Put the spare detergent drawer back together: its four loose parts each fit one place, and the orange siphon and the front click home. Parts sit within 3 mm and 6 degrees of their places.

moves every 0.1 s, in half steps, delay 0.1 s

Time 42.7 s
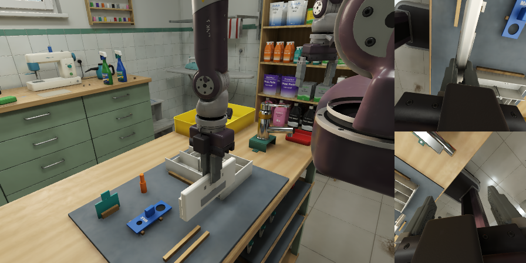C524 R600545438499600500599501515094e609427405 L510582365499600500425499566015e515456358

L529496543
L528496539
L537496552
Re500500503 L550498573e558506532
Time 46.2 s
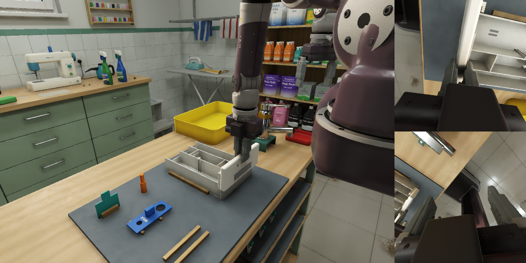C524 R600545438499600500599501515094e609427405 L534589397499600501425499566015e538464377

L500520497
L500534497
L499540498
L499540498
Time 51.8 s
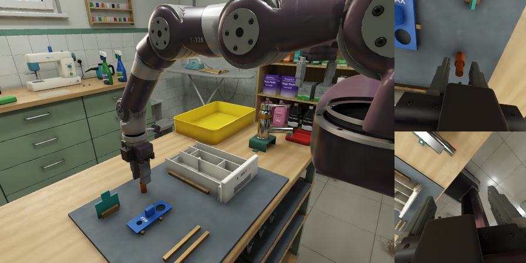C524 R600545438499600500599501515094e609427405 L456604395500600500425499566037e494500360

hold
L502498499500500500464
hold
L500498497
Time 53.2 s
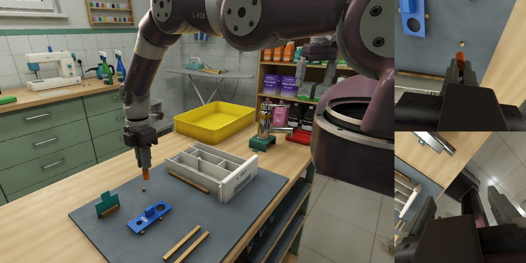C524 R600545438499600500599501515094e609427405 L460593399499600501425499566012e496489361

L583470561
L591480565
L593488564
L591492565
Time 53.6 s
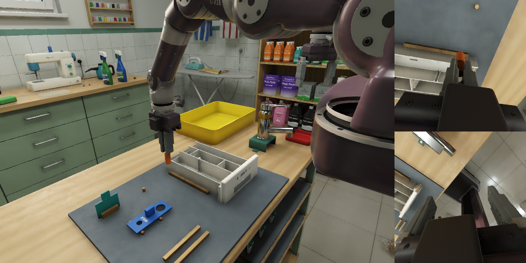C524 R600545438499600500599501515094e609427405 L478587412499600500425499566012e506483369

L589498566
L583504561
L573508554
L550512535
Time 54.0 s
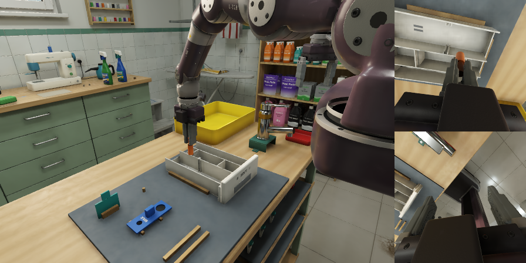C524 R600545438499600500599501515094e609427405 L496587426499600500425500566012e518485377

L528514519
L512508506
L503502500500500500500
hold
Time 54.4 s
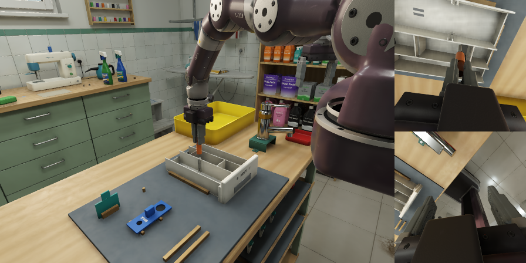C524 R600545438499600500599501515094e609427405 L502590430500600500425500566012e522489380

L500498497
hold
L499506496
L499516496502500499500
L501524494
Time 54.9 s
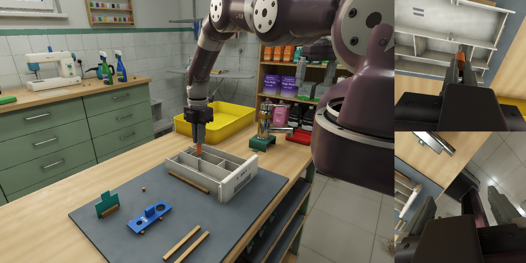C524 R601545438499600500599501515094e609427405 L502590430500600500425500566012e522489380

L502530496503500500500
L500536497
L500542497
L500540497
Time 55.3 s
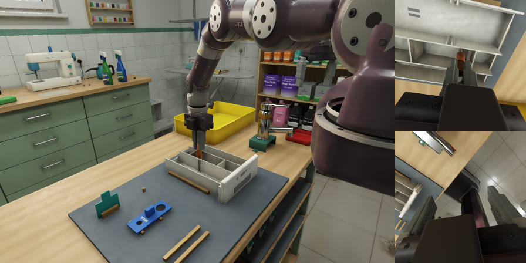C524 R600545438499600500599501515094e609427405 L502597429500600501425499566012e522495380

L500534497
L500524497
L500520497
hold
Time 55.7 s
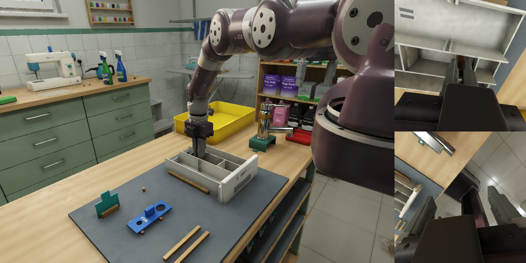C524 R601545438499600500599501515094e609427405 L502603429500600501425499566012e522501380

L499518498
L500506497
L500494497
L500490497
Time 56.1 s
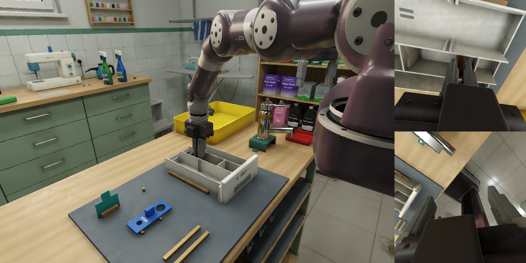C524 R601545438499600500599501515094e609427405 L502603429500600501425499566012e522501380

hold
hold
hold
L500494497
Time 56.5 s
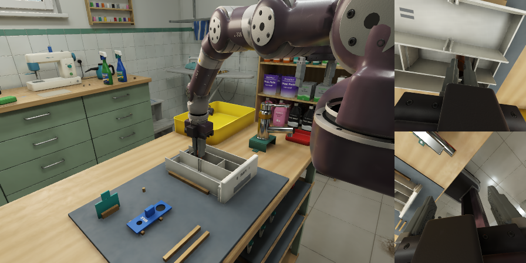C524 R600545438499600500599501515094e609427404 L502603430499600502425499566012e522499380

hold
L500498497
L500502497
L500502497499500498510
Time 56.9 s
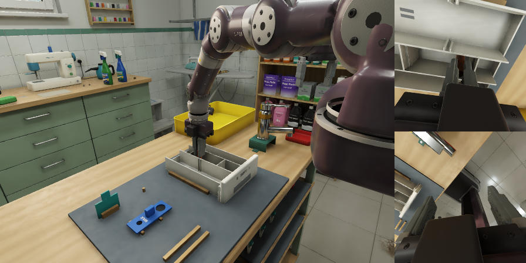C524 R600545438499600500599501515094e609427405 L502602430499600502425499566012e522499380

L500500497
hold
hold
hold
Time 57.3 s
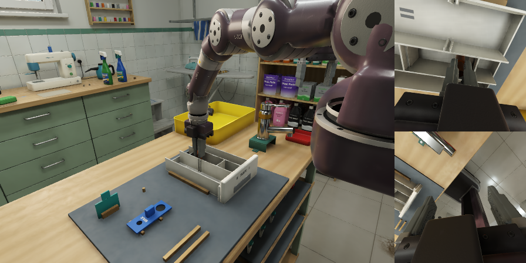C524 R600545438499600500599501515094e609427405 L502603430500600501425499566012e522500380

hold
hold
hold
L500494497
L500482497
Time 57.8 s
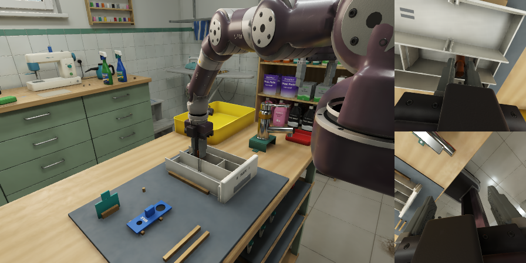C524 R600545438499600500599501515094e609427405 L502603430500600501425499566022e522500380

L498466494
L489450488
L475446476
L454460457
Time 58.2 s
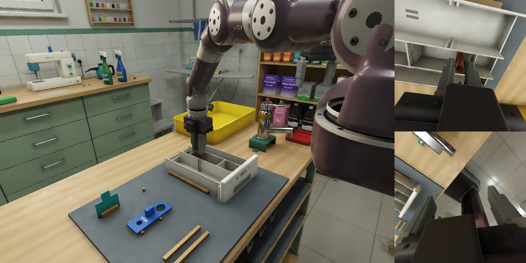C524 R600545438499600500599501515094e609427405 L501597429500600501425499566022e521494380

L434478439500500500503
L421492428
L416498425
L415500423
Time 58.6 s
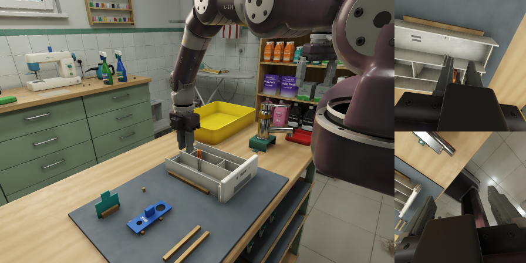C524 R600545438499600500599501515094e609427405 L488592418500600502425499566025e513485374

L415500423
L414500421497500500500
L415500423497500500503
L415500423
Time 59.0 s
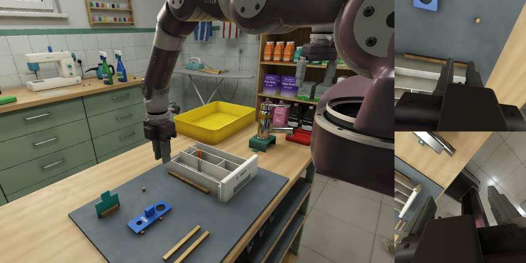C524 R600545438499600500599501515094e609427405 L470592402500600501425499566025e501484365

L415500423
L415500423
L415498426
L419500428498498501500
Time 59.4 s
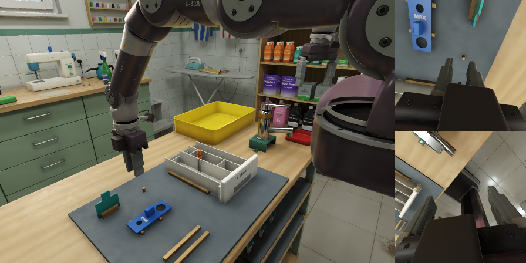C524 R600545438499600500599501515094e609427405 L452592386501600501425500566028e491487355

L428500438
L449500453498500501503
L469498471
hold
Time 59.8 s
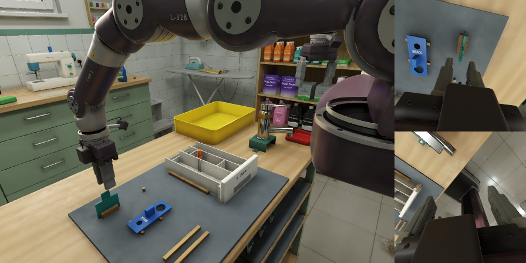C524 R600545438499600500599501515094e609427405 L437592373501600500425501566031e484492346

hold
hold
L502498499
hold
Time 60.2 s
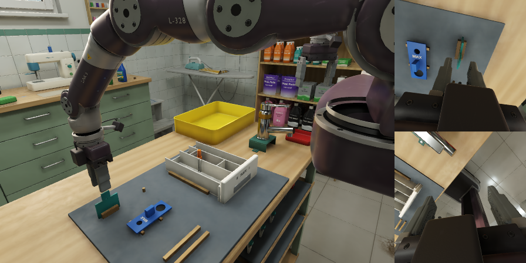C524 R600545438499600500599501515094e609427405 L435592372500600500425501566031e483493345

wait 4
L503498500
hold
hold
hold
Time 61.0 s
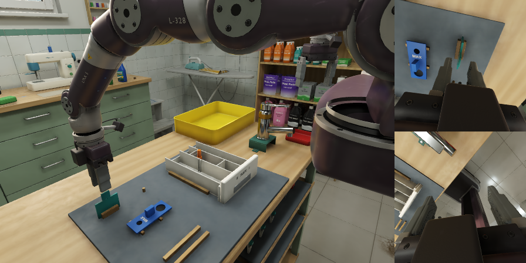C524 R600545438499600500599501515094e609427405 L435592372500600500425500566031e483493345

L504510499
L506524501501500502500
L506536501
L504538502501502502500
L503532500
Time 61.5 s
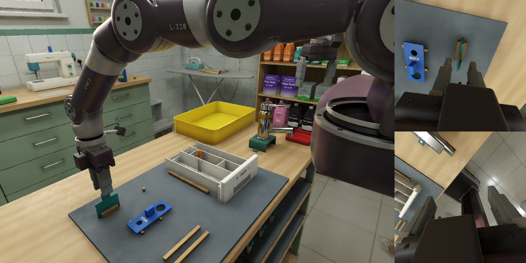C524 R600545438499600500599501515094e609427405 L436597373500600500425500566031e483497345

L503520500
hold
L503500498
hold
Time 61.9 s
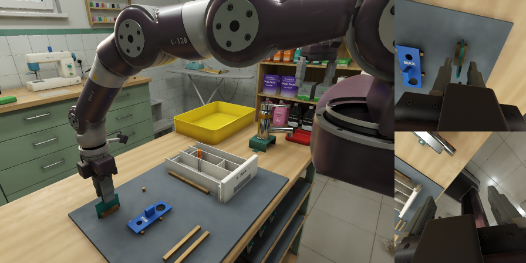C524 R600545438499600500599501515094e609427405 L436602373500600500425500566031e483501345

L502498499500500500470
hold
hold
hold
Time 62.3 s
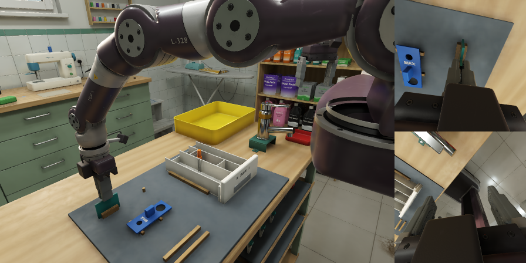C524 R600545438499600500599501515094e609427405 L436602373500600500425500566003e483501345

hold
hold
L502488499
L503474498
L510456503
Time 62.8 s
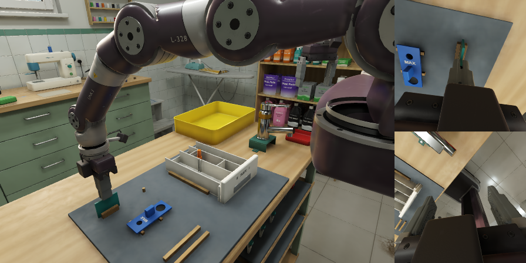C524 R600545438499600500599501515094e609427405 L436601373499600500425499566003e483501345

L520446510
L543450526
L565462542
L584474555
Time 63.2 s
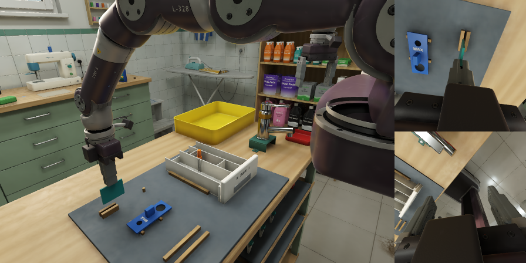C524 R600545438499600500599501515094e609427405 L442591377499600500425499566003e485489348

L593480561
L596482562
L594482563
L596484562
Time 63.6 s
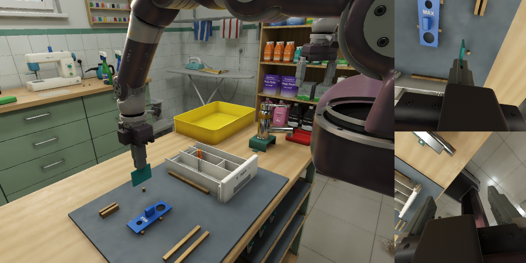C524 R600545438499600500599501515094e609427405 L461587390499600500425499566003e495479357

L594484563
L595488564
L594492563
L589498559
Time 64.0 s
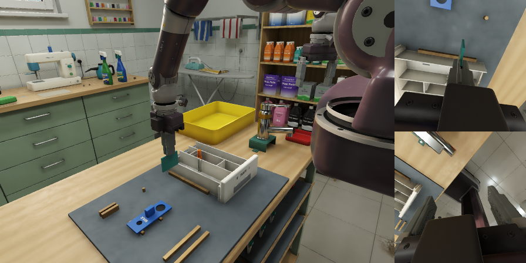C524 R600545438499600500599501515094e609427405 L481585403499600500425499566003e506474366

L580502553
L560506538
L536508523
L516506508
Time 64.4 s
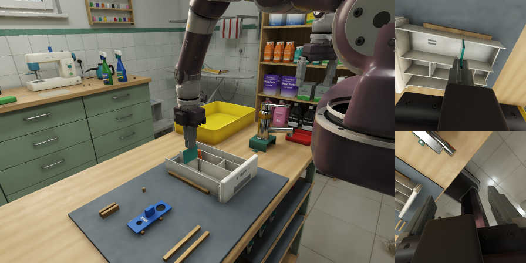C524 R601545438499600500599501515094e609427405 L496585414500600500425500566003e516475373

hold
L500498497
hold
hold
L500504500498500504500
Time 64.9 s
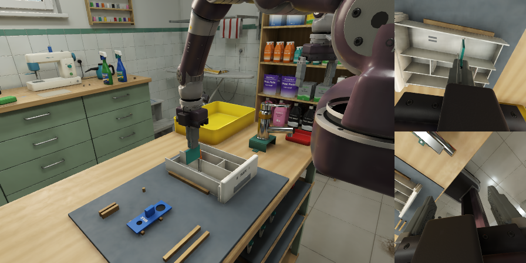C524 R600545438499600500599501515094e609427405 L497586414500600500425500566003e517476374

L501508502496498508500
L501510502
L502508499498500504500
L500506497
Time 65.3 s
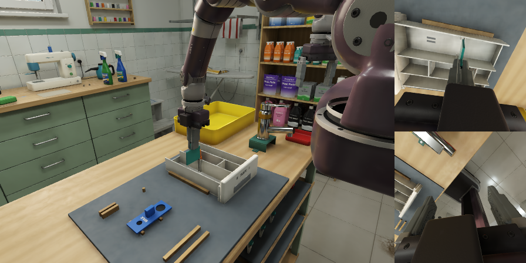C524 R600545438499600500599501515094e609427405 L497588415497600498425499566003e519478375

L500504497500500500500
L500506497503500498500
L499508496506500495500
L498516494506500495500
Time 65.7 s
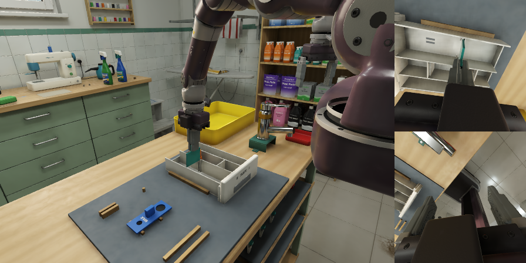C524 R600545438499600500599501515094e609427405 L497589415497600498425499566003e519479375

L499524496504500495500
L500532497
L499534498502500499500
L500532497
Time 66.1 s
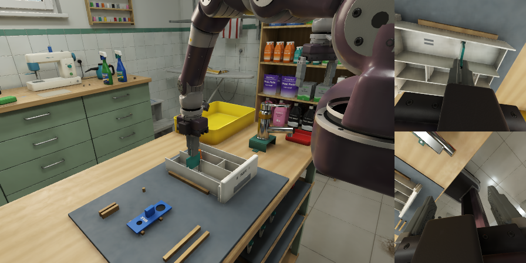C524 R600545438499600500599501515094e609427405 L497594415500600501425499566003e517483375

L500526497
L500518497
L500512497
hold
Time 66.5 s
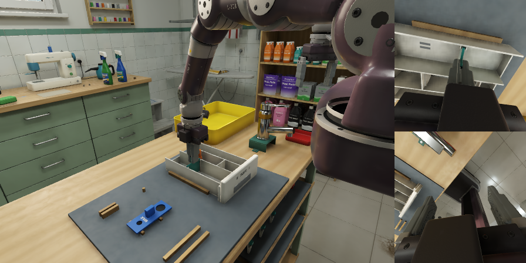C524 R600545438499600500599501515094e609427405 L497600415500600501425499566003e516488376

hold
hold
hold
L500500497502500499515
hold
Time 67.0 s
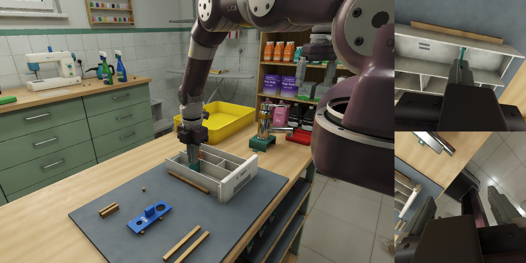C524 R600545438499600500599501515094e609427405 L496601415500600501425499566003e516489376

hold
hold
L499492498
L499480498
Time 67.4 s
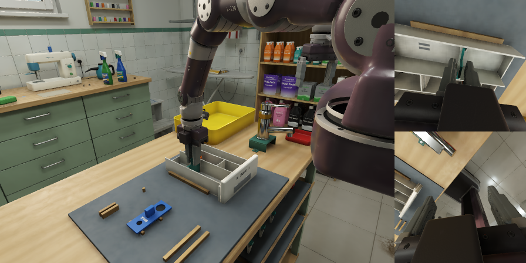C524 R600545438499600500599501515094e609427405 L497601415500600502425499566018e516489376

L498464494500500500503
L496450488
L485452472500500500511
L471472449
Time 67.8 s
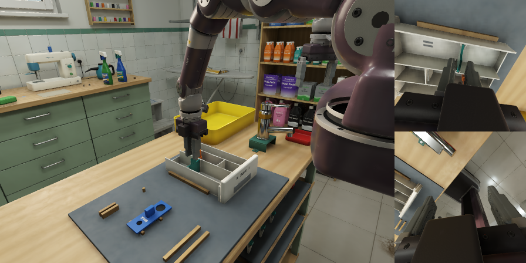C524 R600545438499600500599501515094e609427405 L496593413500600502425499566032e516482375

L459494429497500500504
L451506415
L447512410
L447516410
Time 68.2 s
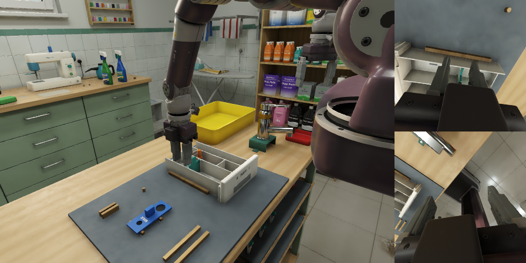C524 R600545438499600500599501515094e609427405 L487593398500600501425499566036e509477368

L446516408
L448516407
L449516411498498501500
L451516415
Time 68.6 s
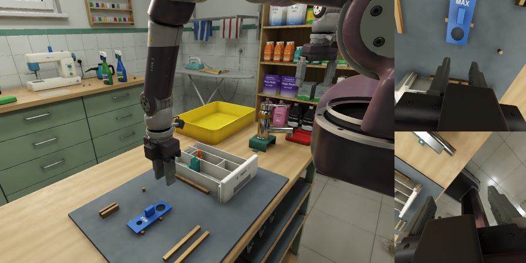C524 R600545438499600500599501515094e609427405 L475596380500600501425499566036e499476359

L457512430
L471508449
L483504470
L493502487
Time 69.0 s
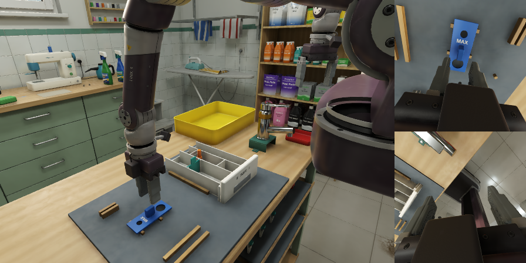C524 R600545438499600500599501515094e609427405 L467599367500600501424500565036e491478350

hold
L502498499
hold
L502506499
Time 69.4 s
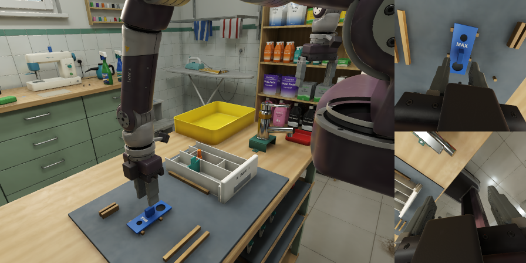C524 R600545438499600500599501515094e609427405 L467599366500600500424500565036e490478349

L502520499
L503538500500502500500
L503552500
L503550500
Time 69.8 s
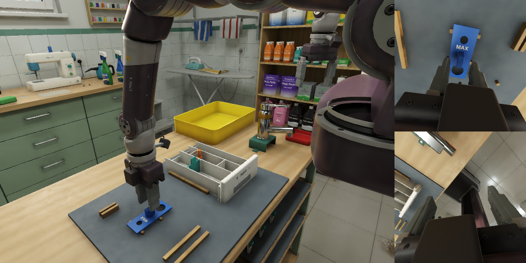C524 R600545438499600500599501515094e609427405 L467605366500600500425500566036e490482350

L502532499
L502516499
hold
hold
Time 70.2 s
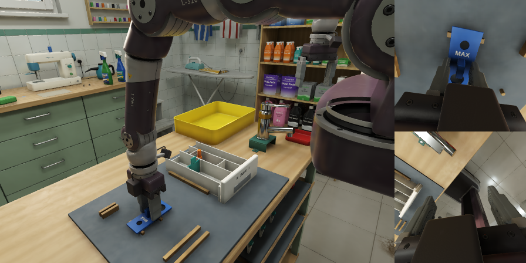C524 R600545438499600500599501515094e609427405 L467612366500600500425500566036e489490350

hold
L502498499500500500464
hold
hold
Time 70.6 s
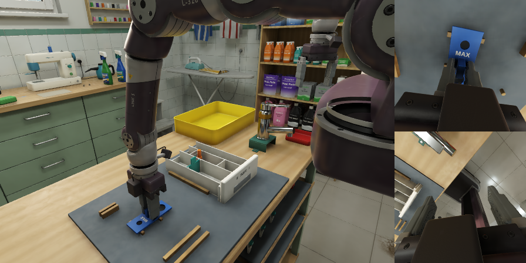C524 R600545438499600500599501515094e609427405 L467612366500600500425500566012e489490350

hold
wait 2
L500488500500502500500
L502476503500504500500
L514464517500514500500
